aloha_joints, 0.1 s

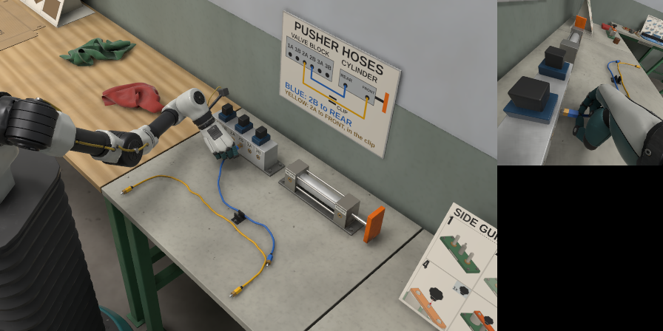R joints 37 15 44 -28 -90 133, 496 -513 34, 24 -24 -94, -70 -72 0, 0, tips 17 35 106, 19 51 108, 6 46 62, -10 44 55, -22 43 50. Torso joints 439. Base. Camera -916 -918 1361, 71 18 -68, 24 -97 0
[0.644, 0.269, 0.772, -0.496, -1.573, 2.316, 0.00, 0.017, 0.035, 0.106, 0.019, 0.051, 0.108, 0.006, 0.046, 0.062, -0.010, 0.044, 0.055, -0.022, 0.043, 0.050, 0.439, 0.000, 0.000, 0.000]

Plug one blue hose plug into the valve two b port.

[0.687, 0.267, 0.703, -0.506, -1.543, 2.326, 0.01, 0.020, 0.052, 0.097, 0.023, 0.034, 0.096, 0.006, 0.045, 0.063, -0.011, 0.044, 0.055, -0.022, 0.042, 0.051, 0.439, 0.000, 0.000, 0.000]
